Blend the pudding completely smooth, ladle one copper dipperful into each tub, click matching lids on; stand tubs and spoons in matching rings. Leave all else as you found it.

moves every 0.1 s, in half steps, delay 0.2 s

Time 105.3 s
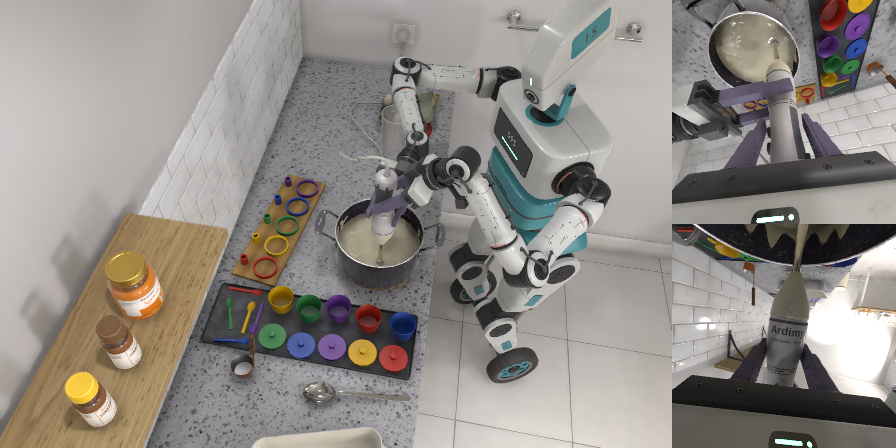C551 R524786486458510410591500458058e552776622 L524775493440574528458500409066e607780445

R465496519 L465500517
R468496523 L468498523
R471496528 L471498528
R476496533 L475498530
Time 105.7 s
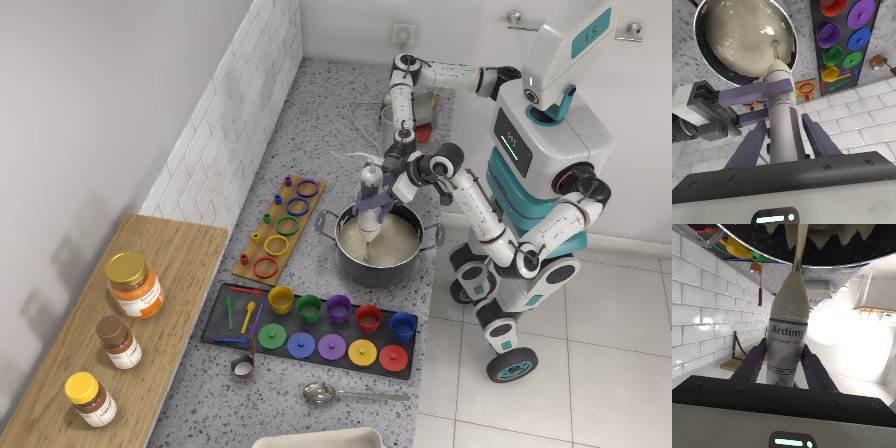C551 R516786490458510410591500458058e552776626 L516775497440574528458500409066e602778450

R478496535 L480498533
R484498536 L486498538
R490498537 L490498539
R496496540 L496500540e489492516
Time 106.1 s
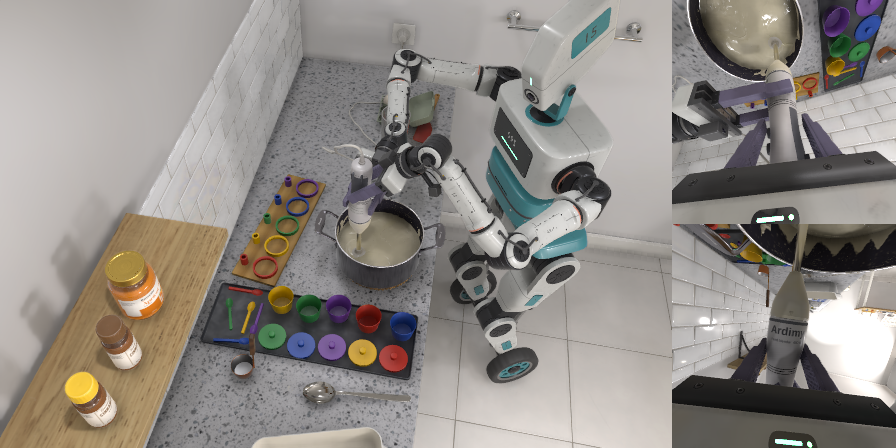C551 R512786497458510410591500458058e553776632 L511775504439574528458500409066e598777456

R501496541 L499500540e489490516
R508496540 L506498539e492494513
R510496538 L512498540
R516496537 L518500537
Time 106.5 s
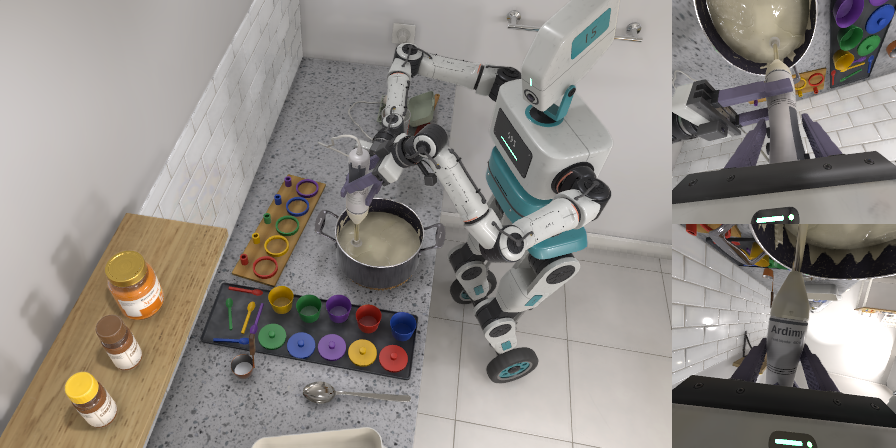C551 R511786506458510410591500458058e555776640 L511775512439574528458500409066e596775459

R521496536 L521500534
R525496530 L525498532
R530496527 L530498529
R535496524 L535500524
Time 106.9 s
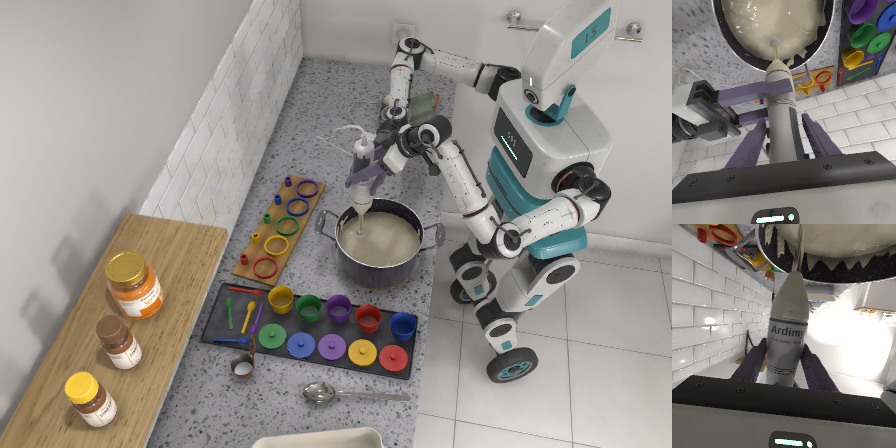C551 R515786514458510410591500458058e558776648 L515775520439574528458500409066e595775461

R535496520 L537500520
R539498512e509490518 L538500514
R539498508e507492509 L539500508
R542498503 L540500502
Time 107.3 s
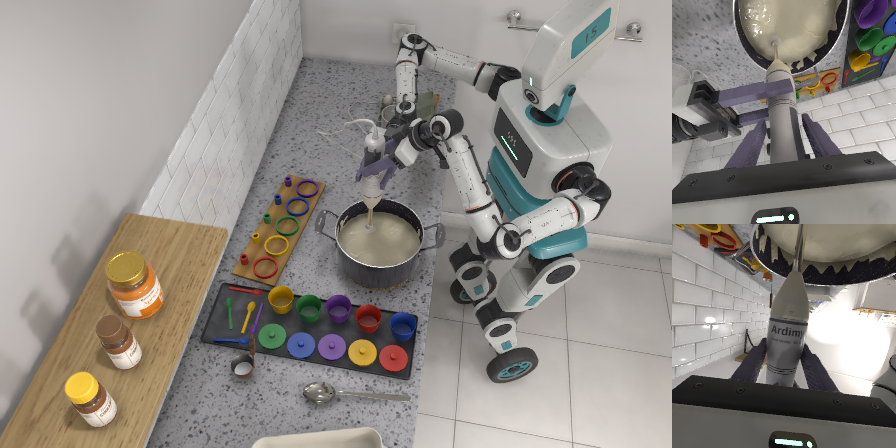C551 R523786518458510410591501458058e560776653 L523775525439574528458500409066e595776460

R541498499 L541500499
R542496493 L542500493
R538498488 L538498488
R531498487 L530500489
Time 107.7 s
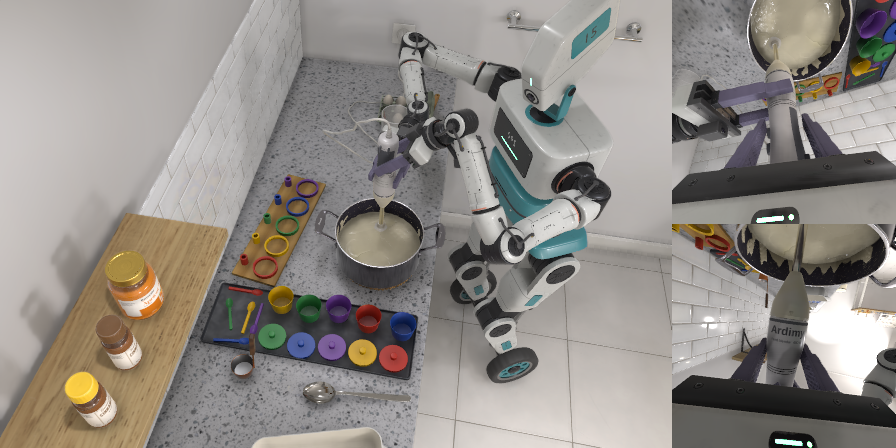C551 R532786518458510410591501458058e561776654 L532775524439574528458500409066e598777457

R522496489 L520500491
R511496494 L511500494
hold
hold
